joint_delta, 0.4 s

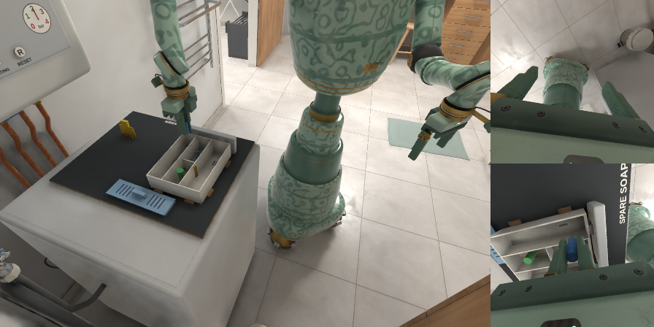R joints 66 124 -126 110 94 -36 130, 16 -584 114, 1 0 -100, -67 74 -1, 16. L joints 28 -7 -36 85 65 -141 93, 411 17 111, 0 0 -100, 0 -100 0, 110. Torso joints 487. Base. Camera 671 -696 608, -63 31 -71, 44 90 0

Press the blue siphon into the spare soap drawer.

R526403463490393527650484 L500501500500500501500500
